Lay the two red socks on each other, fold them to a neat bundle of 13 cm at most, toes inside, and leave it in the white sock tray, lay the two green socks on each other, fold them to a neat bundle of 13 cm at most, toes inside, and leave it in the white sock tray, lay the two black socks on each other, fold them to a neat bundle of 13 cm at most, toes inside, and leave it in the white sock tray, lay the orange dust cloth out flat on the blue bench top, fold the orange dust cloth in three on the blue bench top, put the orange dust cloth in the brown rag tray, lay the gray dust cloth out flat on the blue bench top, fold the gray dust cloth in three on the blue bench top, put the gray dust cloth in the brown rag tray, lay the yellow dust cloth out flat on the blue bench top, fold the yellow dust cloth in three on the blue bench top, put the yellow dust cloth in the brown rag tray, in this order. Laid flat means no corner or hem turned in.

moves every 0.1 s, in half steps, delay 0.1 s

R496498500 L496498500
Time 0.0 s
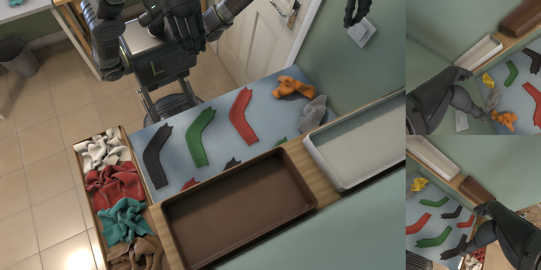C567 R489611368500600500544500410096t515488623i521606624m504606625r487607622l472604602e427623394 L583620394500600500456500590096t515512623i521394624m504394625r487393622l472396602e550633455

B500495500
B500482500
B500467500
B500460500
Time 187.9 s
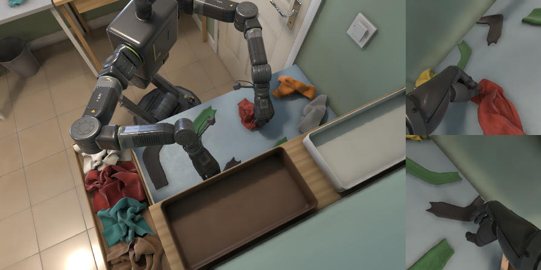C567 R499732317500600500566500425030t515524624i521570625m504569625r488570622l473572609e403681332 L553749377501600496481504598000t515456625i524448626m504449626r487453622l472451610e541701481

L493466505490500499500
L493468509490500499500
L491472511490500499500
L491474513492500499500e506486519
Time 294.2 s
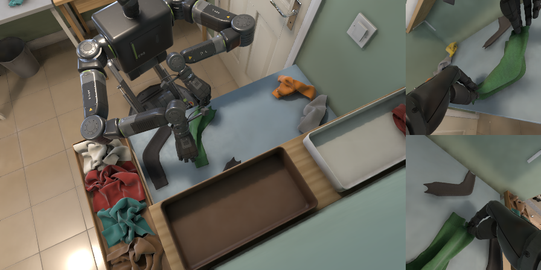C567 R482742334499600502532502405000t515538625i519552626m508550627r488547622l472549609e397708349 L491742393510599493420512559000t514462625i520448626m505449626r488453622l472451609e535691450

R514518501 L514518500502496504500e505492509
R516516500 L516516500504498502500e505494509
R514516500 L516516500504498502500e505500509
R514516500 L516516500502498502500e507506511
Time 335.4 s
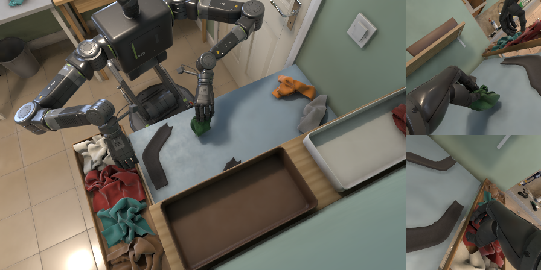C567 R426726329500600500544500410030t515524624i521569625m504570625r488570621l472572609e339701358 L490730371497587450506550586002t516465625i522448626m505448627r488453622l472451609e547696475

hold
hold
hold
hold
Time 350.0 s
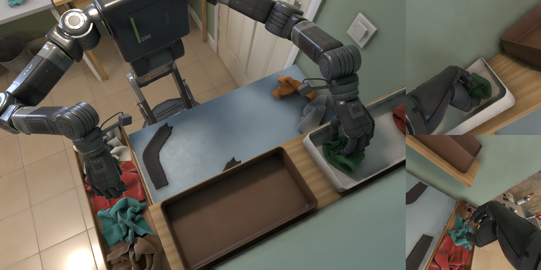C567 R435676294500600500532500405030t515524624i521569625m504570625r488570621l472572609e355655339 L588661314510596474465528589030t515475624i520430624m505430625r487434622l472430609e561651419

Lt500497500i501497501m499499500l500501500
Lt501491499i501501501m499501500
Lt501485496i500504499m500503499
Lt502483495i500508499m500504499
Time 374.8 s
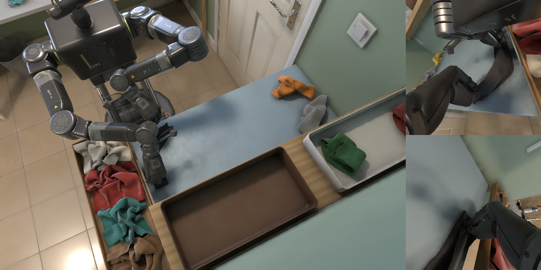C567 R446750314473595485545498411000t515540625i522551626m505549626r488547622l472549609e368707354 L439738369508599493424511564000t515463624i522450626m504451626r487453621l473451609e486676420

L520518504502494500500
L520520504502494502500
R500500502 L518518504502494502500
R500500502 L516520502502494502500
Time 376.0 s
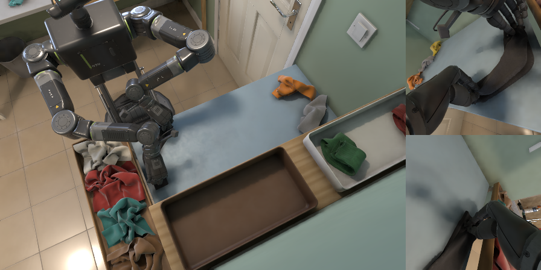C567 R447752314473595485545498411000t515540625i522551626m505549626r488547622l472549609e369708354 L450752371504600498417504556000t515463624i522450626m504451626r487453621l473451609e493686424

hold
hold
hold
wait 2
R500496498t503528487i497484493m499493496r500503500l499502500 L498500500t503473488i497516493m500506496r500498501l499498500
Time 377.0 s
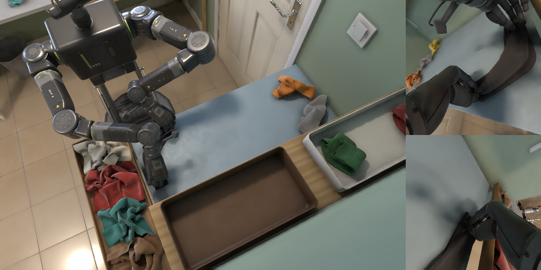C567 R447752313473595485545498411005t515538623i521557627m504558625r487558622l471562610e370707355 L450754371503600498417504556008t515464623i522441626m504440626r487440623l470435611e493686424

R500498498t500488501i500512499m500510500r501508499l501507499 Lt500512500i499489499m500490499r501492499
R500498496t500497500i500504499m500504500r500506499l501503500 Lt500504500r500494499
R502496496r500504500e506488503 Li500499500m500498500
R502496496e506484501 Lr500498500
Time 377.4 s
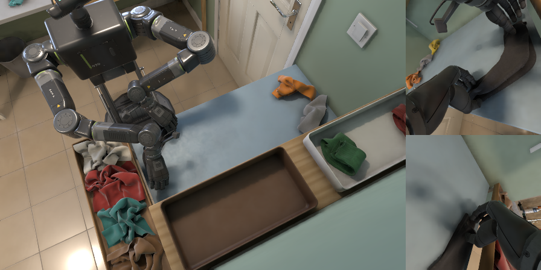C567 R448753312473595485545498411035t515521625i521572625m504571625r488570621l472573609e371707355 L450754371503600498417504556039t515480624i521426625m504427625r487427622l473425610e493687424

R502496496e506484501 Lt500499500e496494500
R502498496e506488505
R500496496e506488505
hold
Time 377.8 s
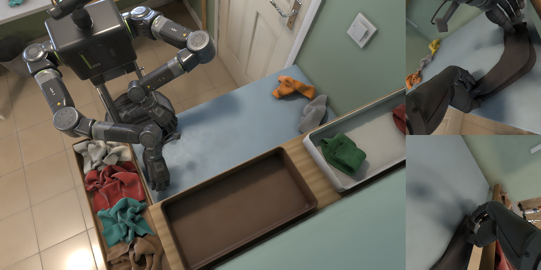C567 R449752311473595485545498411034t515522624i521571625m504572625r488572622l472574610e372704356 L450754371503600498417504556038t515480624i521427626m504427625r488426622l473425610e493685424

hold
hold
hold
R498490502t500502500r500497500l500497500 L498492502t500503500i500497500m500497500r500497500l500497500
R500482500500500498500t500507499i500498500m500498500r500495500l500495500 L498486502
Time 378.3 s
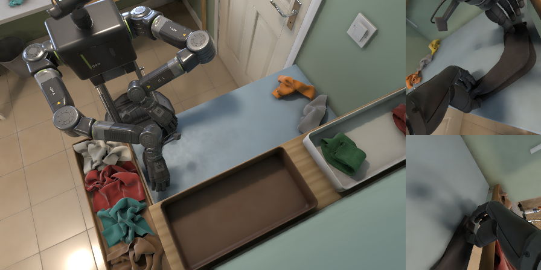C567 R449752311473595485545498411034t515522624i521571625m504572625r488572622l472573610e372703356 L450754371503600498417504556038t515480624i521426626m504427625r488426622l473424610e493686424

R500474500502500496500t500502500i500499500r500499500l500499500 L498478502
R500470500503500494500t500503500m500499500r500497500l500497500 L498476502500502500500
R498466500503500494500t500498500i500499500m500499500r500502500l500502500 L498476502500504500500
R498464500 L498478502500504500500
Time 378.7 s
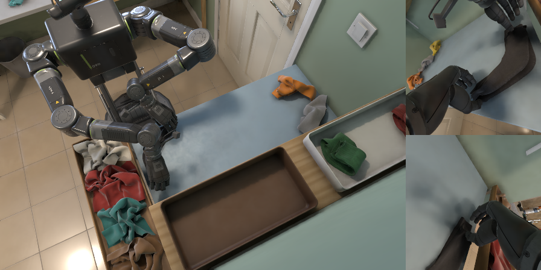C567 R449748311476596486545498411029t515526624i521570625m504570625r488568622l472570610e372701355 L450750371503600498417504556043t515482624i521424626m504424625r488424622l472422610e493684425

R496464502503500494500 L498482504500506500500
R494466501503500494500 L500484504500510500500
R490464501503500494500 L500486504500516500500
R488464501503502494500 L500488504498520500500
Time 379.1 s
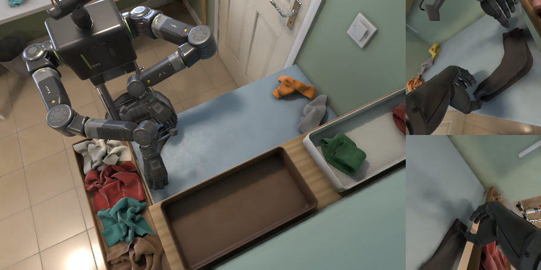C567 R449740311479597488545498411030t515524624i521569625m504569625r488570622l472572610e369697354 L450747371503600498422504562043t515482624i521424626m504424625r488424622l472422610e495682428

R484462500503502492500 L500488504498526498500
R480462500503502492500 L500488504498530498500
R474462499503504492500 L499490506500534498500
R472462501503504494500 L501492506498536500500e522496543
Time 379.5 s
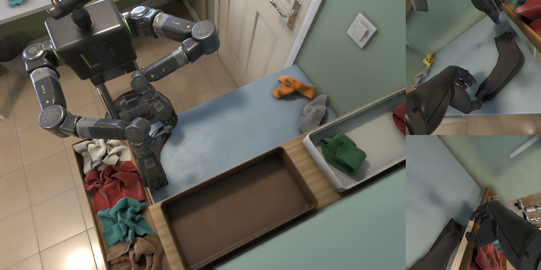C567 R446734311484598489544498410030t515524624i521569625m504569625r488570622l472572610e366695352 L450745372503600496433505574043t515482624i521424626m504424625r488424622l472422610e497682432

R470464501501504494500 L501492506498538500500
R470466501501504492500 L501492506498540500500
R468470501503504492500 L501494506498542498500
R464472500503504494500 L501494506498540500500
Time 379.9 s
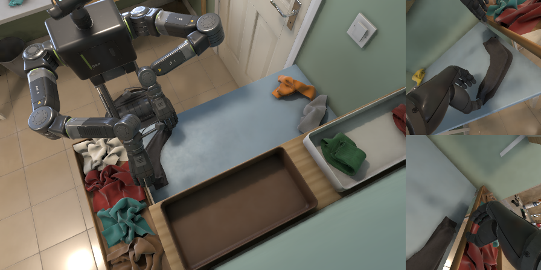C567 R441728311488599491541496409030t515524624i521569625m504569625r488570622l472572610e359693349 L451744373503600495455506589043t515482624i521424626m504424625r488424622l472422610e502681441

R462476498503504494500 L501494506498538500500
R462478500503502494500 L500496504498536500500
R458482501503502494500 L500498504498534500500
R452484501503504494500 L500498504498532500500e510502535
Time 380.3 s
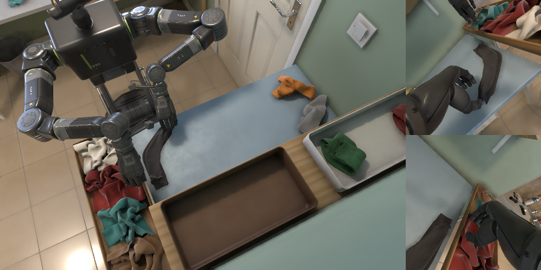C567 R434723311492599492539496408030t515524624i521569625m504569625r488570622l472572610e351691347 L451744373502600493480507598043t515482624i521424626m504424625r488424622l472422610e506684451

R444486500502504496500 L500498502498532500500
R438488501502504496500e441510490 L500498502498532500500
R429488502502502496500 L500500502500532500500
R421488502502502496500 L500500502500532500500
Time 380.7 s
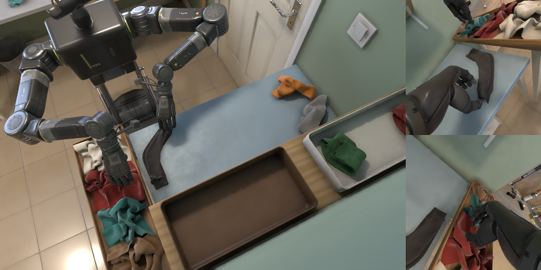C567 R423721311495600494536496407030t515524624i521569625m504569625r488570622l472572610e341692344 L452744374500600492503508600043t515482624i521424626m504424625r488424622l472422610e508684457

R413488501503504494500 L500500502500532500500
R407490502 L500500504500532500500
R403492504502504496500 L500502504498532500500
R401492503502504496500 L500502502498532502500
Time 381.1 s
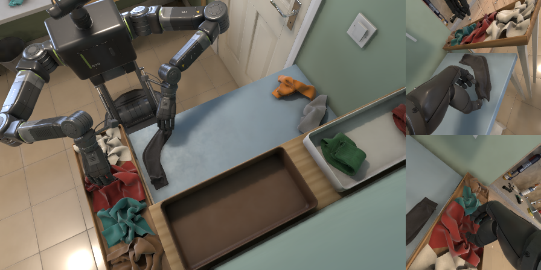C567 R404719311499600495534496406030t515524624i521569625m504569625r488570622l472572610e320694344 L452744374498600492527508596043t515482624i521424626m504424625r488424622l472422610e509685462

R403494504 L500502502500530502500
R411496503502502498500 L500502502500526500500
R429496504502502498500 L500502502500520500500
R447498502 L500502500498516500500
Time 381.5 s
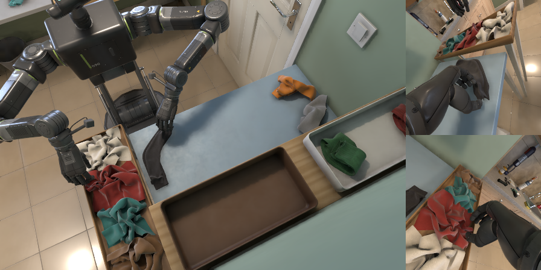C567 R388719312501600496532496405030t515524624i521569625m504569625r488570622l472572610e306695346 L452745374496600492543509590043t515482624i521424626m504424625r488424622l472422610e509686463

R472498503
hold
hold
hold
hold
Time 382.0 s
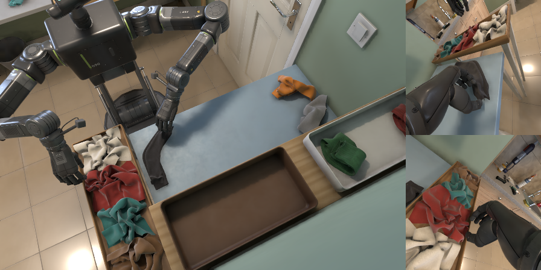C567 R383719312501600497532497405030t515524624i521569625m504569625r488570622l472572610e300695348 L452746374496600492548509587043t515482624i521424626m504424625r488424622l472422610e509687463

L496506500t500501500m500499500r500499500l500499500e499494494
L494516497
L492524495
L492528495
L496528496
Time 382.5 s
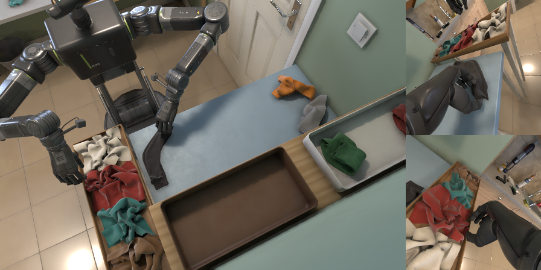C567 R383719312501600497532497405030t515524624i521569625m504569625r488570622l472572610e300695348 L451748373496600492547509588045t515483624i521424626m504423625r487423622l472421610e509687461

L498524500
L500518502498500502500
L498512504
L500508502498500502500
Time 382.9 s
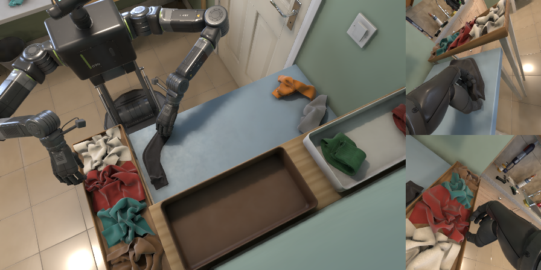C567 R383719312501600497532497405030t515524624i521569625m504569625r488570622l472572610e300695348 L451754373495600491547510587045t515483624i521424626m504423625r488423622l472421610e509689460

L500506502
L500502502498500500500
hold
hold
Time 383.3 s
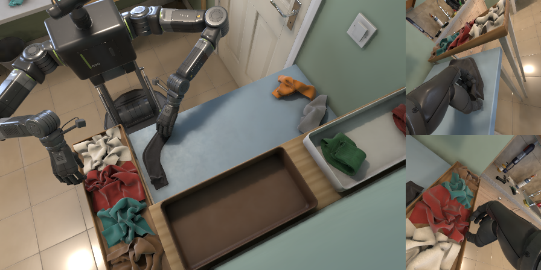C567 R383719312501600497532497405030t515524624i521569625m504569625r488570622l472572610e300695348 L451755373495599490547511587045t515483624i521424626m504423625r488423622l472421610e509690460

hold
L500502500t500495500i500506500m500505500r500505500l500504500
L498502500498500502500
L498502500m500505500r500505500
L498502500496500502500t500496500i500506500m500505500r500505500l500504500
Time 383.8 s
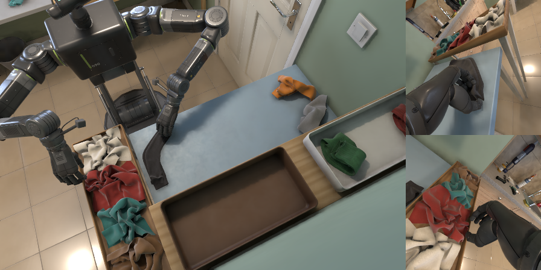C567 R383719312501600497532497405030t515524624i521569625m504569625r488570622l472572610e300696348 L451755373494599490548512587039t515481624i521428626m504427625r488427622l472424610e509690460

R498498500500500498500 L498502498496500502500t500496500i500506500m500505500r500505500l500504500
L498502498496500504500i500506500m500505500r500505500l500504500
Lt500495500i500506500m500505500r500505500l500504500
L498502500496500504500t500495500i500506500m500505500r500505500l500505500
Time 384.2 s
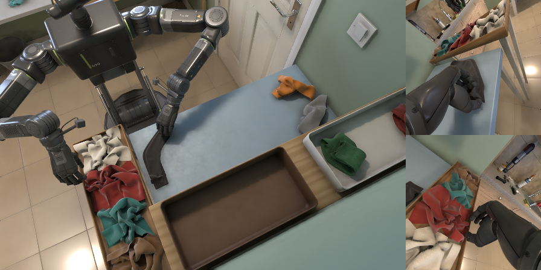C567 R383719312502600497532496405030t515524624i521569625m504569625r488570622l472572610e300696348 L450755372493599488547514587031t515480624i521435626m504433625r488433622l472429610e509691461

L498504500494500503500t500494500i500506500m500505500r500505500l500505500
L498504500492500503500t500494500i500507500m500505500r500506500l500506500
L498504500492500503500t500494500i500507500m500505500r500506500l500506500
R500498502 L498504500491500505500t500493500i500507500m500505500r500506500l500506500
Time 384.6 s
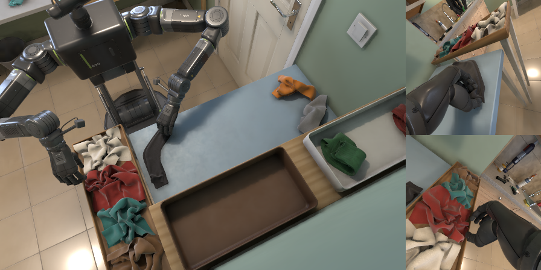C567 R383719312502600497532496405030t515524624i521569625m504569625r488570622l472572610e300696348 L450754372492598484547518586021t515477625i521442626m504439625r488439622l472435610e510692462

L498504498489500507500t500493500i500508499m500505500r500506500l500506500
L500506500487500507500t500493500i500508499m500505500r500506500l500506500
Lt500494500i500507498m500505500r500506500l501506500
Lt500494500m500506500r500506500l501506500
